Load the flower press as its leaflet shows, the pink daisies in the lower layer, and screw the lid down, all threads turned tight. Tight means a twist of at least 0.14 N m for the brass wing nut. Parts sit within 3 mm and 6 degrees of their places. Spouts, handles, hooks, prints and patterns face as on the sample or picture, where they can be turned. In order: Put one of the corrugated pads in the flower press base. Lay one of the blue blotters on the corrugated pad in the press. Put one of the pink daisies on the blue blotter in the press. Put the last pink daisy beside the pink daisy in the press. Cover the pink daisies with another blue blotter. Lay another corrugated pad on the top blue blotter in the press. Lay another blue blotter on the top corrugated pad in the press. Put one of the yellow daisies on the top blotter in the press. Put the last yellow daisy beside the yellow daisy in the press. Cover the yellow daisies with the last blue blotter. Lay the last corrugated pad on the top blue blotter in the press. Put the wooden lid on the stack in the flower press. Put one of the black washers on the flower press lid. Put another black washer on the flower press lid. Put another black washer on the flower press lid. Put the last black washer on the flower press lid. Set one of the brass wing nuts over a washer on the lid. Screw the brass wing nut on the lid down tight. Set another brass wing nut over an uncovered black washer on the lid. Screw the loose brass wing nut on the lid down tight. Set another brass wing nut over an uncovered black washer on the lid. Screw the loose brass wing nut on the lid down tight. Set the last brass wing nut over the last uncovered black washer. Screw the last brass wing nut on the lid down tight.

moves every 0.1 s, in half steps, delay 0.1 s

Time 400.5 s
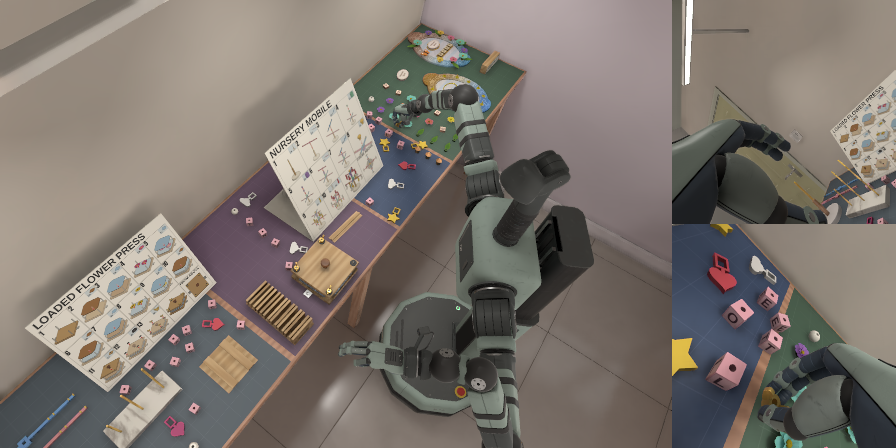C558 R576840590499600499437500578009t513527605i520549605m505549606r492535551e608743524 L518756322431571508571570494063t512499605i520423605m505423606r492466555e603778277

R475456405500478500500e473432456
R474456403500478500500e465438450
R474458403500476500500e470442448
R472460402500476500500t500506498
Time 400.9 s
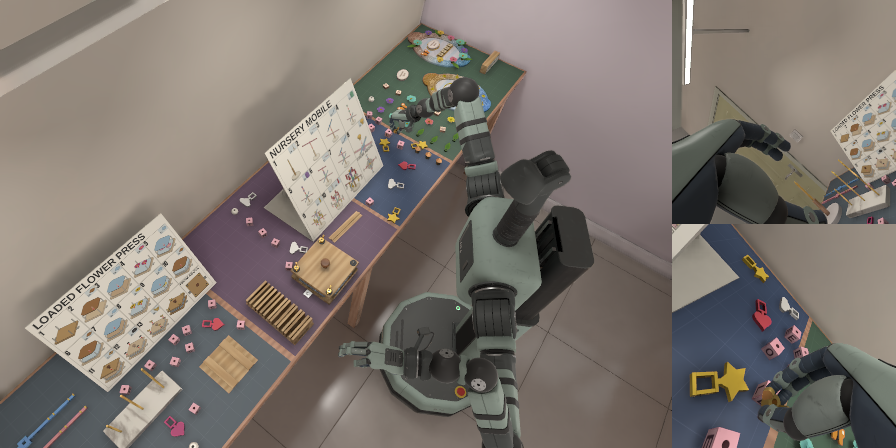C558 R570831572499600499426500567009t513527605i520549605m505549606r492535551e602730515 L518756322430571508571570494063t512499605i520423605m505423606r492466555e604778277

R474462403500478500500t500507498e473452443
R474466401498478501500m500496498r500500499e464460440
R474474401498476501500e469466444
R472480402500476500500e481468449
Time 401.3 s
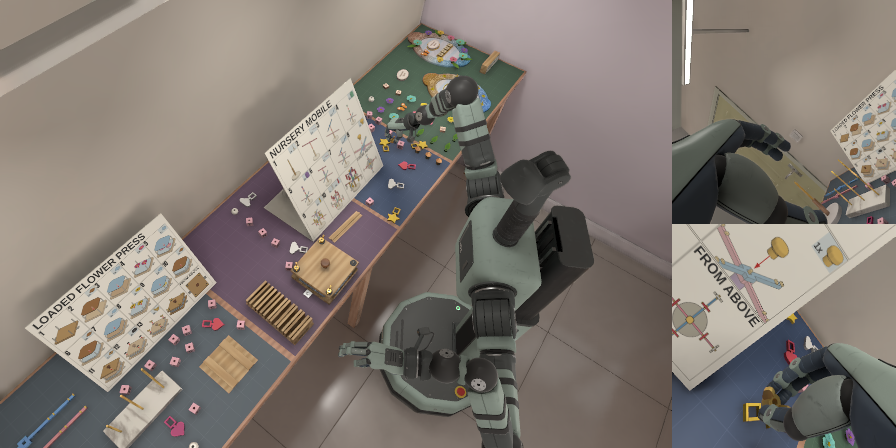C558 R564823551499600499416500554009t513528604i520549605m505549606r492535550e596719503 L518756322431571508571570494063t512499605i520423605m505423606r492466555e603778277

R471486400500478500500
R471492400498478501500
R472500398498476501500
R472504398500476500500
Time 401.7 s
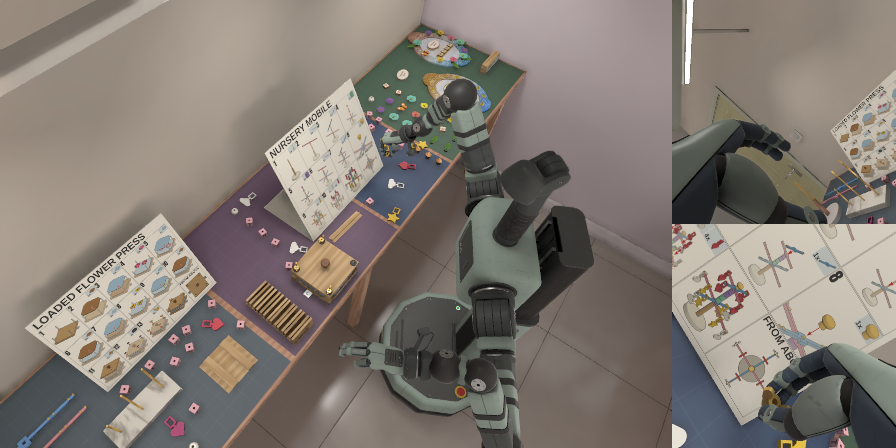C558 R557820529499600499408500539009t513528605i520549605m505549605r492535550e592713492 L518756321431571508571570494063t512499605i520423605m505423606r492466555e604778277

R472508398500478500500
R472508398500478500500
R471508398498476501500
R471510398498476501500
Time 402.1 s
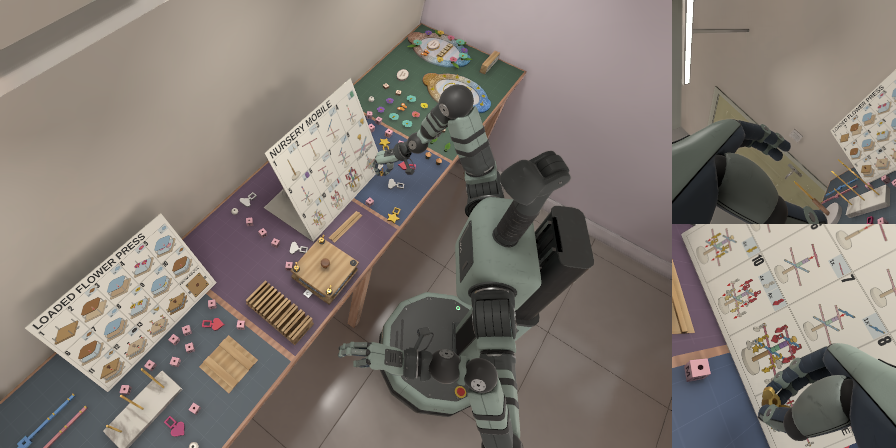C558 R551822507499600500403499523009t513528605i520549605m505549605r492535550e587711483 L518756321431571508571570494063t512499605i520423605m505423606r492466555e604778277

R472510398500478500500
R472510398500478500500
R472510396500478500500
R471508398498478501500
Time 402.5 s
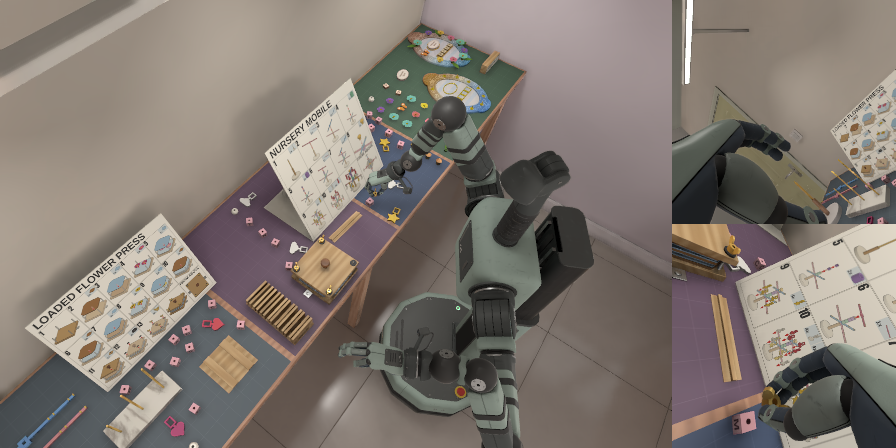C558 R544824485500600500400500506009t513528605i520549605m505549605r492535550e581711471 L518756321431571508571570494063t512499605i520423605m505423606r492466555e604778277

R472508398498476501500
R472508398498476501500
R473510400500478500500e495510433
R471510398500478500500e501504460
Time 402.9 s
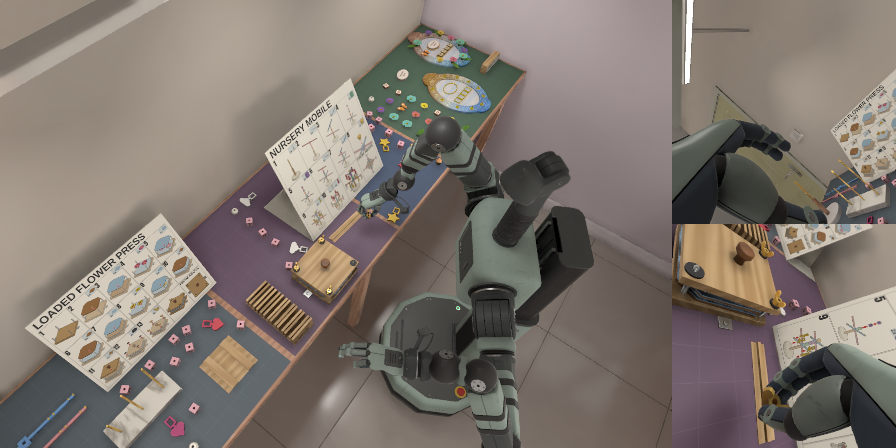C558 R538826463500600499401500489009t513528605i520549605m505549605r492535550e576713454 L518756321431572508571570494063t512499605i520423605m505423606r492466555e604778277

R471508398499478502500e500502485
R471506400499476502500e495504497
R474504401500476500500e489508505
R474502401500478500500e486510508
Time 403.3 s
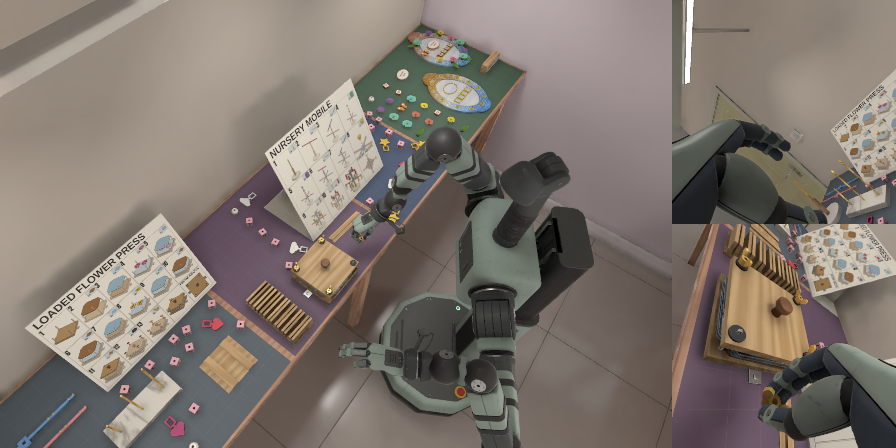C558 R531828441499600500404499473009t513528605i520549605m505549605r492535550e576714448 L518756321431571508571570494063t512499605i520423605m505423606r492466555e603777277

R480500423498484501500e487512499
R487498449498490501500e492510488
R495498474500494500500
hold
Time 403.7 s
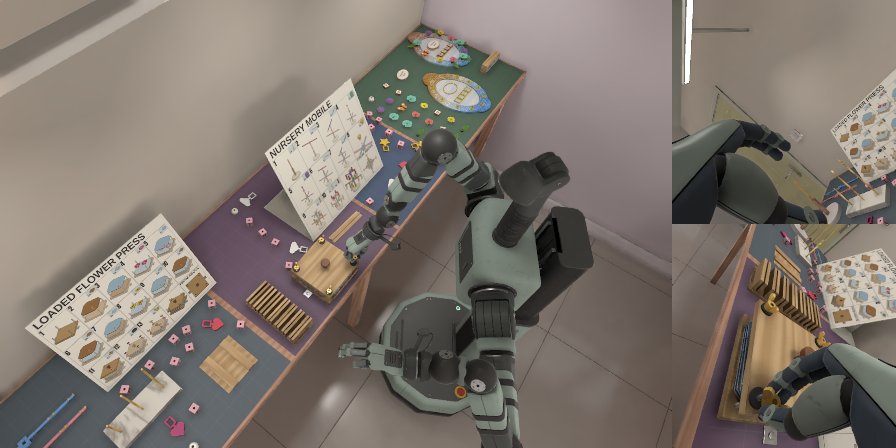C558 R526828424500600499408499461009t513528605i520549605m505549605r492535550e573716448 L518756321431572508571570494063t512499605i520423605m505423606r492466555e603777277

hold
R501498504
hold
R501500502
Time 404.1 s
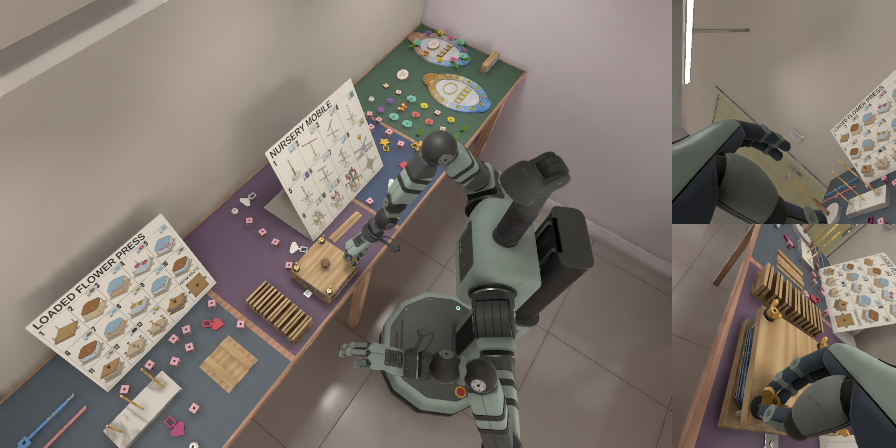C558 R526828423500600500408500460009t513528605i520549605m505549605r492535550e573716447 L518756321430571508571570494063t512499605i520423605m505423606r492466555e603777277

R501502504
R500504506
R498506507
R499508504
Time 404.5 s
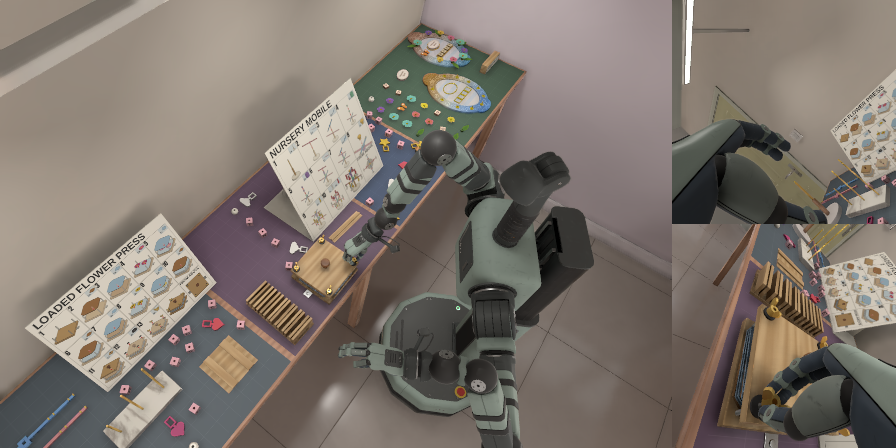C558 R526828424500600500408500460009t513528605i520549605m505549605r492535550e573717447 L518756321431571508571570494063t512499605i520423605m505423606r492466555e603777277

R501510502501502502500
R502508501501518502500e493508498
R502506501500536500500e493506498
R502502501498552501500e493508490
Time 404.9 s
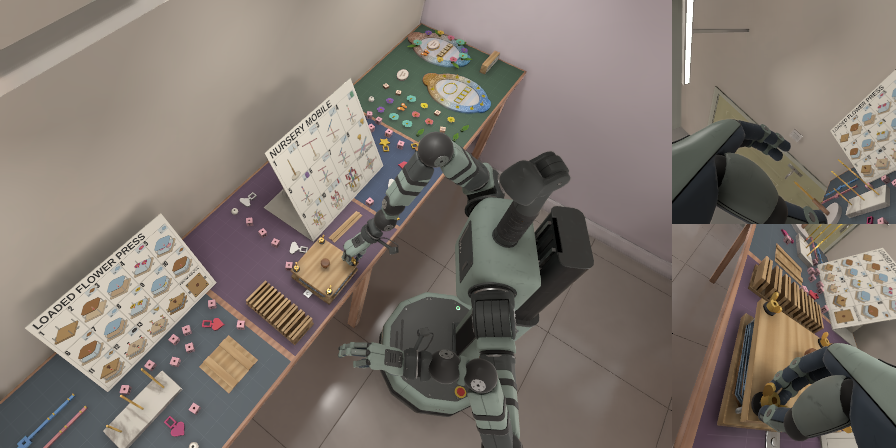C558 R525831424499600500406499465009t512528604i520550605m505548605r492535550e571718447 L518756321431571508571570494063t512499605i520423605m505423606r492466555e603777277

R502500499498560501500t501505499m500498500e492514479
R502498499500554500500t502506499e489516482
R502498499500538500500m500497499e489516491
R501500502500520500500t504507498i500498500
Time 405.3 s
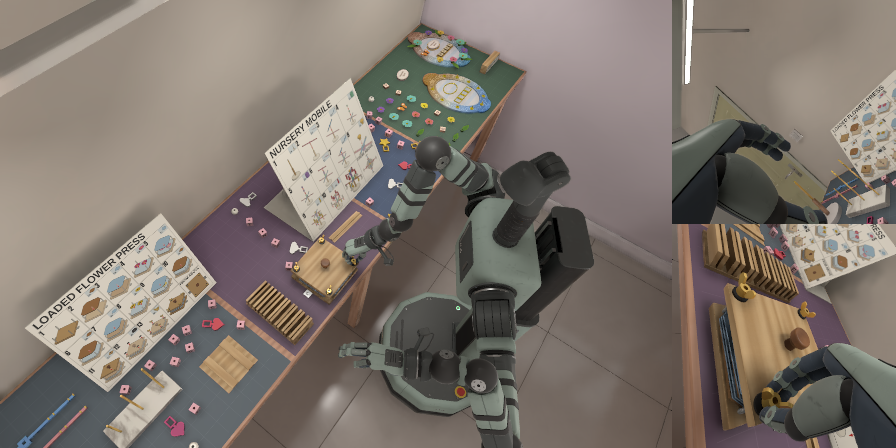C558 R525831424500600499400500503009t511528605i520549605m505549606r492535550e570720445 L518756321431571508571570494063t512499605i520423605m505423606r492466555e603777277

hold
hold
hold
hold
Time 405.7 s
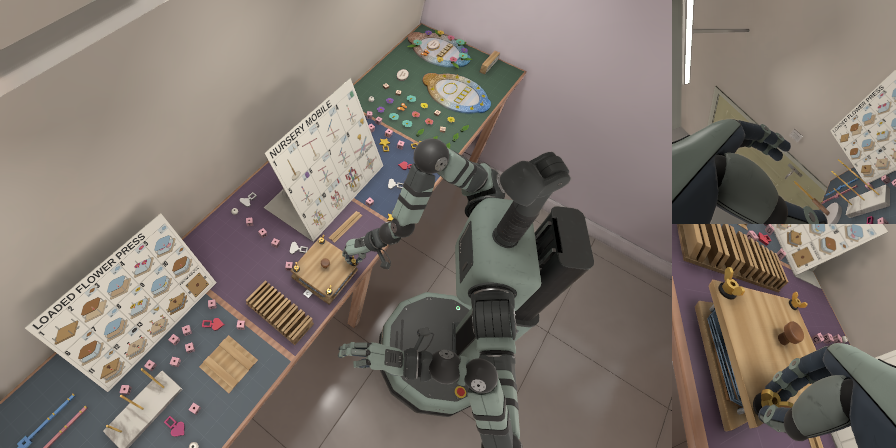C558 R525831424500600499401500512009t512528605i520549606m505549605r492535550e569721444 L518756321431571508571570494063t512499605i520423605m505423606r492466555e603777277

hold
Rt501504499i500499500m500498499
Rt500501500i500501500m500500501
Rt500499500m500501500
Ri500501500
Rt501499500i500501500m500501500
Ri500502500m500502500
Rt501495500i500505500m500506500
Rt500494500i500508500m500508500r500499503
Rt500496500m500506500r500499504
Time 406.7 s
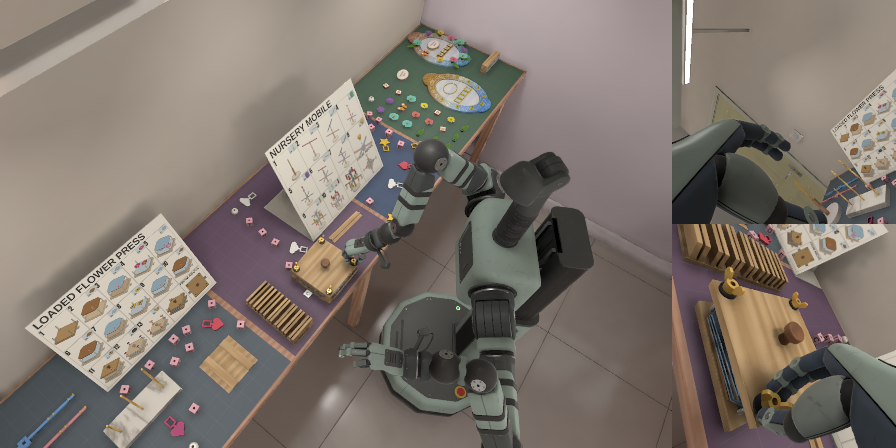C558 R525831424500600499401500511015t513524605i520552606m506552606r492535550e569721444 L518756321431571508571570494063t512499605i520423605m505423606r492466555e603777277

Rt500499500r500499504
Ri500501500r500500503
Rr500500502
hold
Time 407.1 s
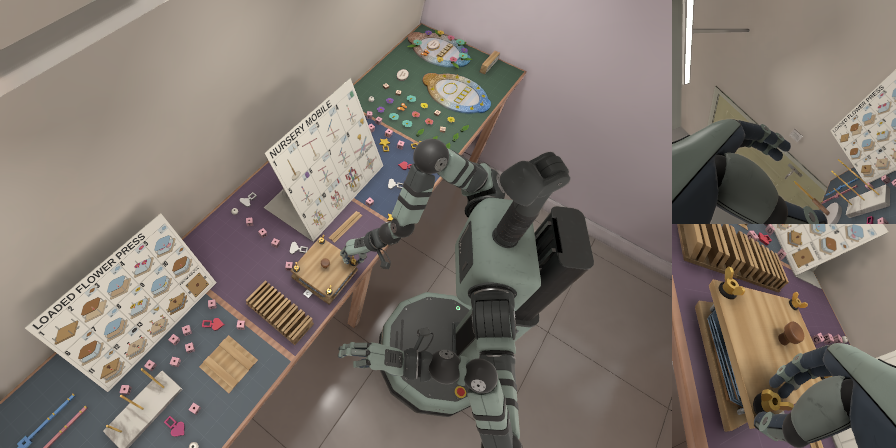C558 R525831424500600500401500511025t512521605i520558606m506558606r492534555e569721444 L518756321431571508571570494063t512499605i520423605m505423606r492466555e603777277

hold
R502492501
R502482501
R503474503
R501466504
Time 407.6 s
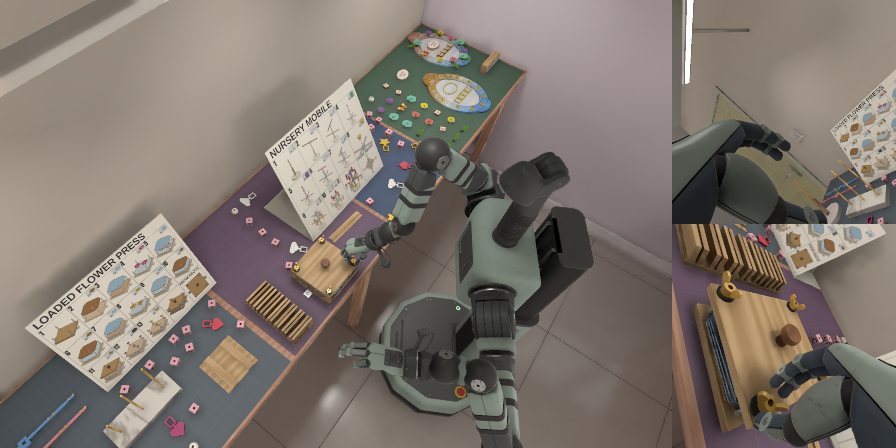C558 R525829424500600499401500511025t512521605i520558606m506558606r492534555e570720445 L518756321431571508571570494063t512499605i520423605m505423606r492466555e603777277

R501472502499500502500
R502484501
R502496501500500500500
hold
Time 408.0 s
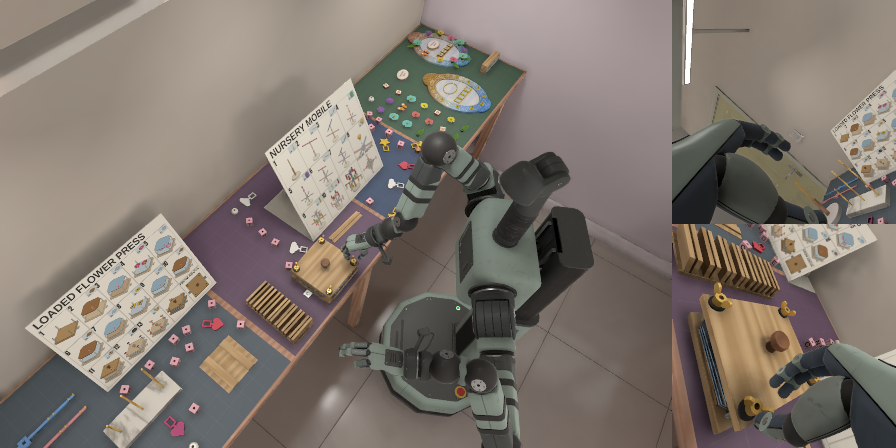C558 R525824424499600499401499511025t512521605i520558606m506558606r492534555e573717446 L518756321430571508571570494063t512499605i520423605m505423606r492466555e603777277

hold
Rt504502500i500503500
Rt524513497i501519500m500510502r500499506
Rt540529487i502538494m500529503r499507528
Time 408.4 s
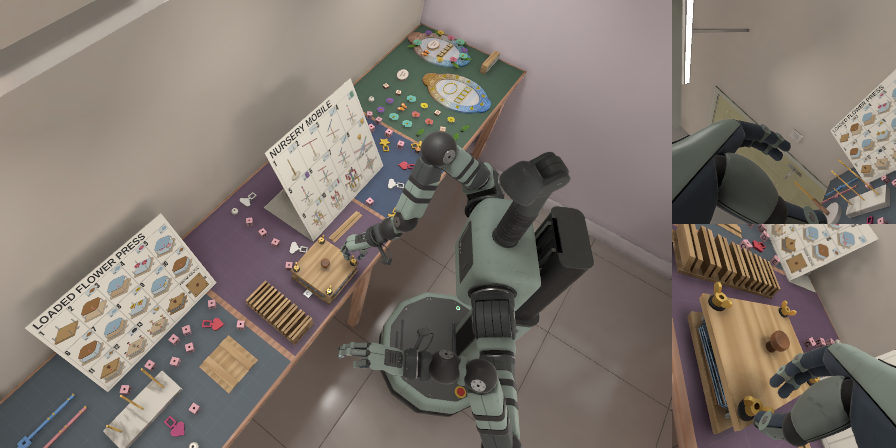C558 R525824424499600499401499511025t515522605i520560606m506558606r492534556e573717446 L518756321431571508571570494063t512499605i520423605m505423606r492466555e603777277

Rt538543473i502552480m499554492r496542544
Rt517549464i501539480m498554482r494579526
Rt496540469i500521485r495579497
Rt489524481i500507493
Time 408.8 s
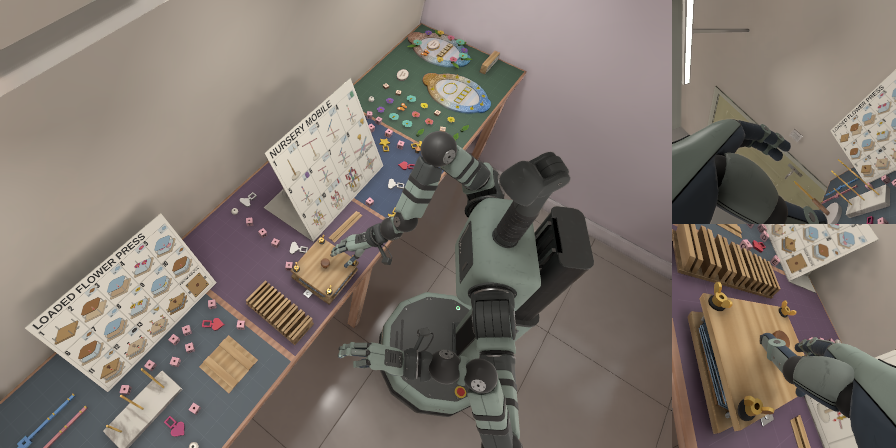C558 R525824424499600499401499511032t559570574i523613589m504616597r487592601e573717446 L518756321431571508571570494063t512499605i520423605m505423606r492466555e603777277

Rt494508493i499500501m499503497r499515487
Rt497495504i494481515m499482511r500498501
Rt494482511i492454523m499443512r502459517
Rt485470511i493435517m501420484r505424501
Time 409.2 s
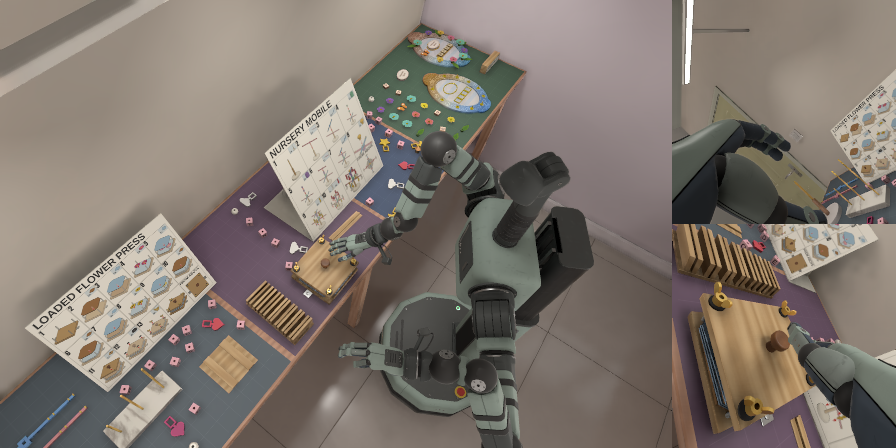C558 R525824424499600499401499511014t549582566i519606595m503612599r486616588e573717446 L518756321431571508571570494063t512499605i520423605m505423606r492466555e603777277

Rt475463501i497445505m502437461r506425468
Rt476469494m502472462r503457459
Rt485481495i501487497
Rt492491498r501499491
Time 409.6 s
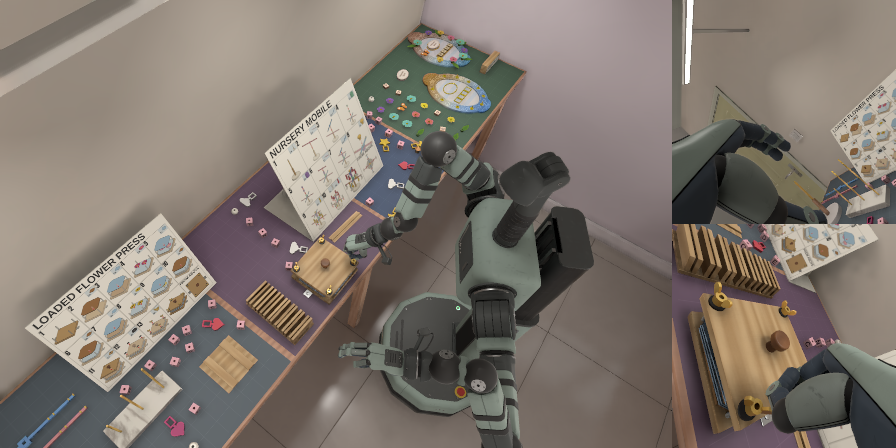C558 R525824424499600499401499511000t524543570i514545606m505537566r491534564e573717446 L518756321431571508571570494063t512499605i520423605m505423606r492466555e603777277

Rt498498499i501496499m500500498r500500495
R510502505t497498498r500500496
R523508514i500499500
R525514516t499499499
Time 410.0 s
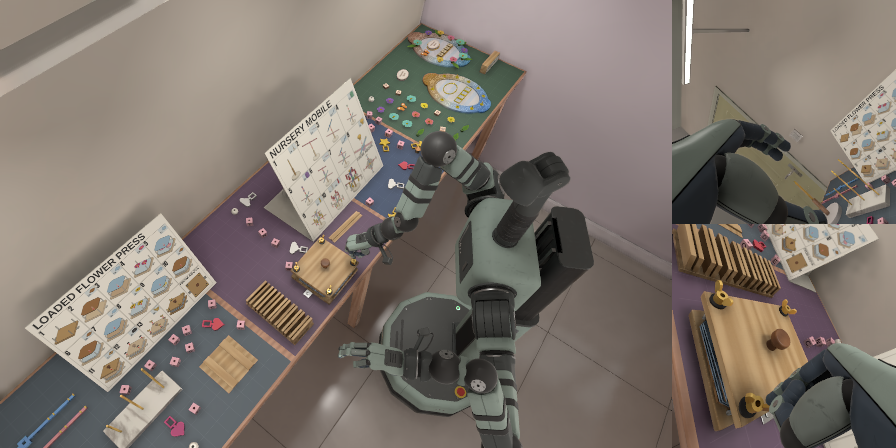C558 R526825425499600499401499511000t518538568i515541605m505537563r491533557e573717446 L518756321431571508571570494063t512499605i520423605m505423606r492466555e603777277

R517522508
R506524500
R503518495
R501508487500498500500
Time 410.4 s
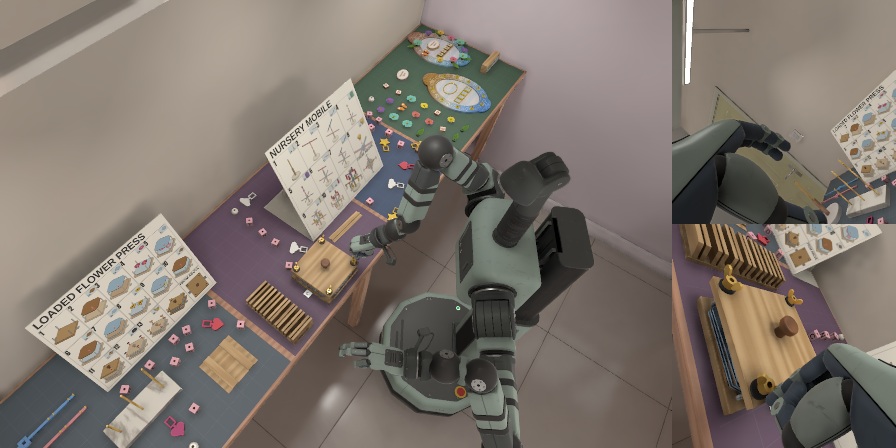C558 R529829426499600499401499511000t518537567i514541605m505537563r491533556e571719445 L518756321431571508571570494063t512499605i520423605m505423606r492466555e603777277

R498502478500494500500
R491500476500492500500
R484500480500492500500
R476500488498490501500
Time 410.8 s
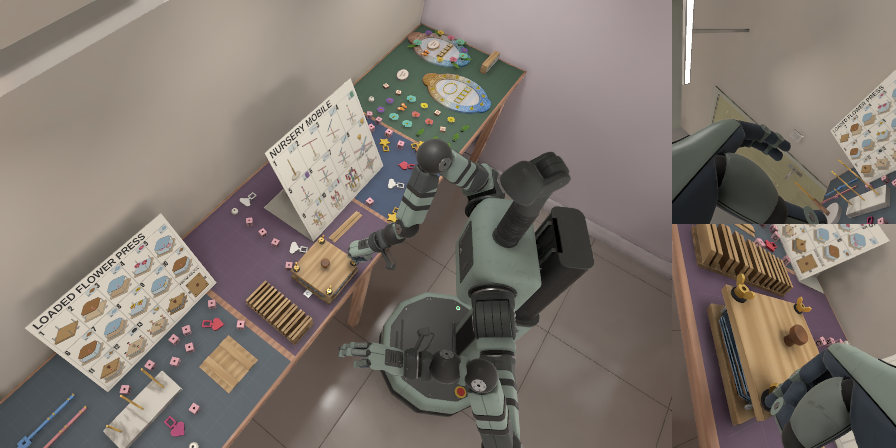C558 R528830422499600500400499507000t518537567i515539604m505537563r491533556e570720443 L518756321430571508571570494063t512499605i520423605m505423606r492466555e603777277

R471500502500490500500
R473500516500490500500i499503501
R483500528500490500500i499504501
R495500535498492501500
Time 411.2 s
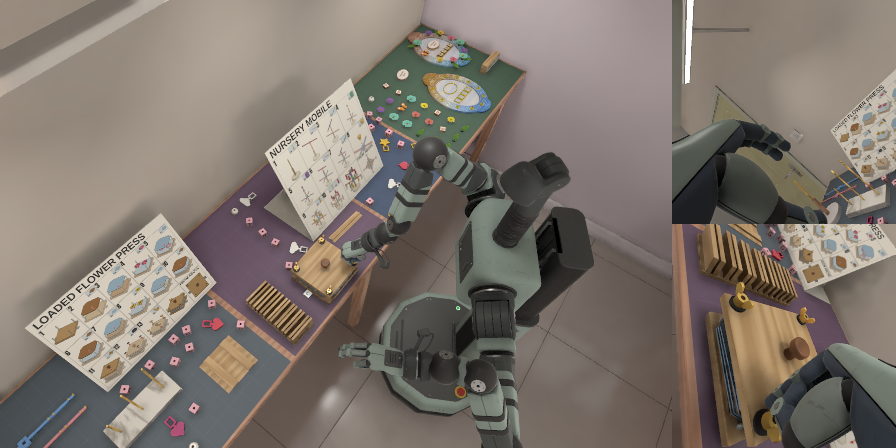C558 R522830422500600499400500500000t518537567i515538604m505537563r491533556e568721446 L518756321431572508571570494063t512499605i520423605m505423606r492466555e603777277

R506498536500492500500
R515498531500490500500
R525500522500490500500i499504501
R532500510500492500500i499504501
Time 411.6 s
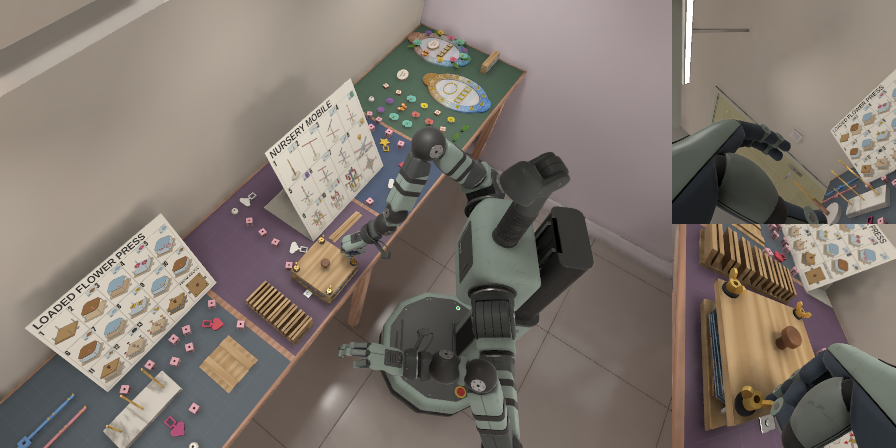C558 R522830428499600499400499494000t518537567i515540604m505537563r491533556e568721454 L518756321431571508571570494063t512499605i520423605m505423606r492466555e603777277

R534500496500492500500i499504501
R529498483500490500500
R519498474500490500500i500501500
R508500469500490500500
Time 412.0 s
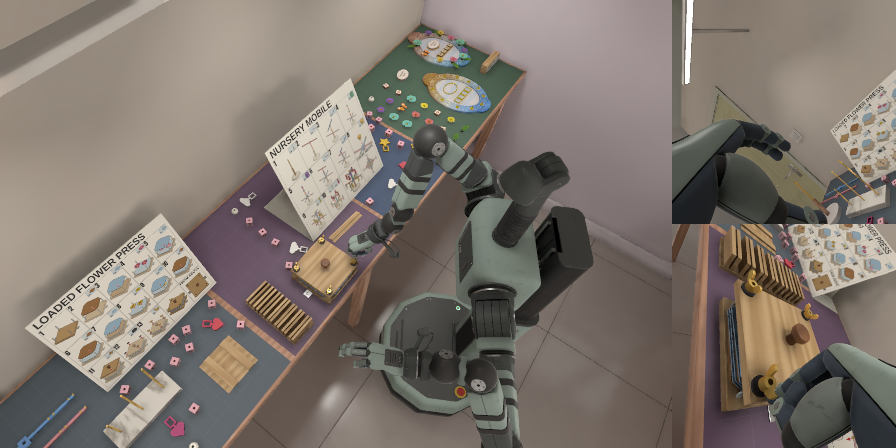C558 R528830427499600499401499488000t518537567i514543605m505537563r491533556e569719455 L518756321431571508571570494063t512499605i520423605m505423606r492466555e603778277

R494500466500490500500
R485500471498490501500i500502500
R477500484498490501500i500503501
R471500500500490500500i499503501
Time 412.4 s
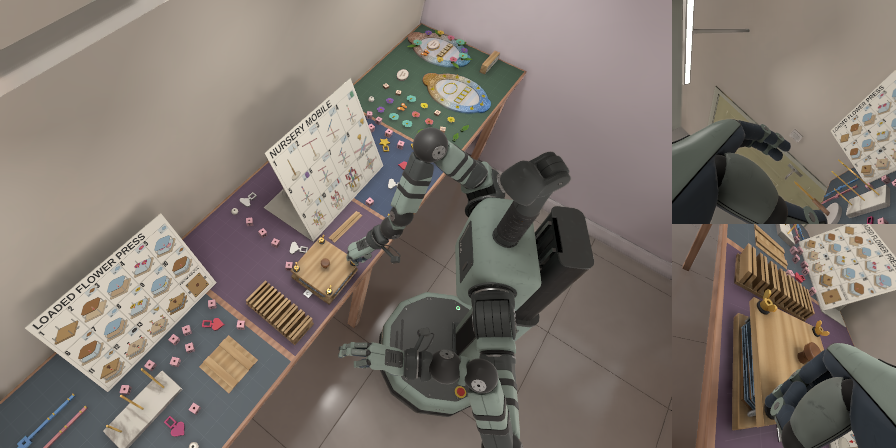C558 R527830421499600499402499480000t518537567i515539604m505537563r491533556e569720452 L518756321430571508571570494063t512499605i520423605m505423606r492466555e603778277

R470500513500492500500i499503501
R478500523500492500500
R489500532500492500500i499504501
R500498535501490502500
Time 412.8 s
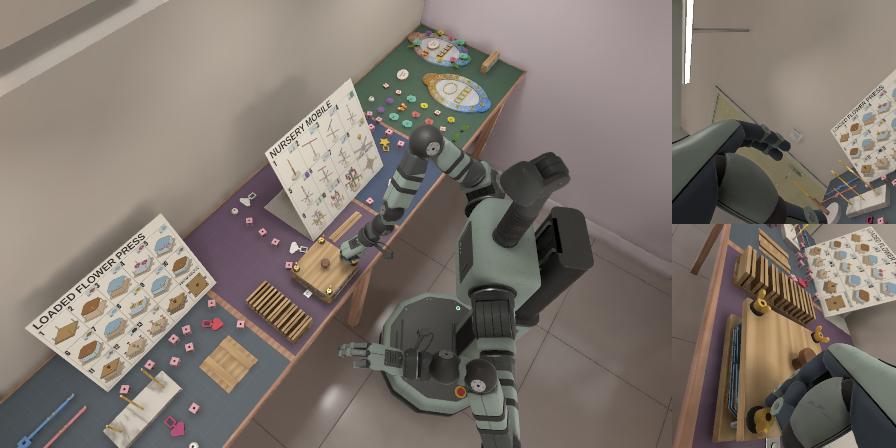C558 R522830423500600499404500473000t518537567i515539604m505537563r491533556e567722457 L518756321431572508571570494063t512499605i520423605m505423606r492466555e603777277

R512498534500490500500
R522498525500490500500i499504501
R531500512500492500500i500502500
R530500497500492500500
